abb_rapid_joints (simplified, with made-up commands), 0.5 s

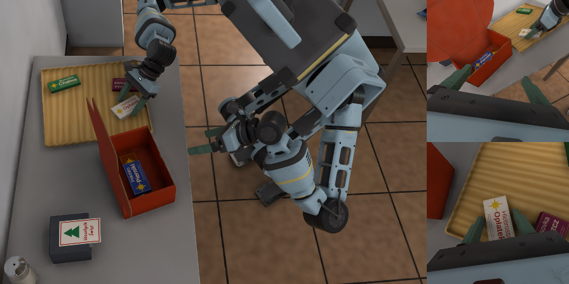R joints 104 43 -72 122 -143 82 64, 589 -151 21, 62 11 -78, 18 -98 1, 63. L joints 75 43 -21 144 -127 83 -6, 503 151 151, 64 -52 -57, -77 -48 -42, 110. Torso joints 157. Base. Camera 958 743 1221, -37 -44 -82, -85 51 11
T_ROB_R: MoveAbsJ [103.7,43.4,-71.9,122.5,-143.2,81.5,63.6], v10, fine, tool0;
T_ROB_R: g_MoveTo 63.2;
T_ROB_L: MoveAbsJ [75.2,43.0,-21.2,144.3,-126.6,83.3,-5.9], v10, fine, tool0;
T_ROB_L: g_MoveTo 110.0;
Set_torso [157.4];
Set_base [0.0,0.0,0.0];

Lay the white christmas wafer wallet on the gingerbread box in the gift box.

T_ROB_R: MoveAbsJ [103.7,43.4,-71.8,122.5,-143.2,81.5,63.5], v10, fine, tool0;
T_ROB_R: g_MoveTo 55.2;
Set_base [0.0,0.2,0.0];
